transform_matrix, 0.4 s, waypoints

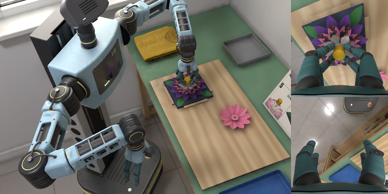R 382 -285 197, 0 0 -100, 0 100 0, 112, tips 19 -66 131, 19 66 131, -19 66 131, -19 -66 131. L 348 249 82, 0 0 -100, 89 46 0, 20, tips 19 18 131, 19 -18 131, -19 -18 131, -19 18 131. Base. Camera 756 -761 1250, -36 55 -76, 89 44 -10
right matrix: -1.000 0.000 -0.002 0.382 0.000 1.000 0.001 -0.285 0.002 0.001 -1.000 0.197; gripper: 0.112; thumb: 0.019 -0.066 0.131; index: 0.019 0.066 0.131; middle: -0.019 0.066 0.131; ring: -0.019 -0.066 0.131
left matrix: -0.464 0.886 -0.001 0.348 0.886 0.464 -0.002 0.249 -0.002 -0.002 -1.000 0.082; gripper: 0.020; thumb: 0.019 0.018 0.131; index: 0.019 -0.018 0.131; middle: -0.019 -0.018 0.131; ring: -0.019 0.018 0.131
base: 0.000 0.000 0.000

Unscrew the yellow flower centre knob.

right matrix: -1.000 0.000 -0.001 0.382 0.000 1.000 0.001 -0.285 0.001 0.001 -1.000 0.197
left matrix: 0.581 0.814 0.003 0.348 0.814 -0.581 -0.002 0.248 0.000 0.003 -1.000 0.082
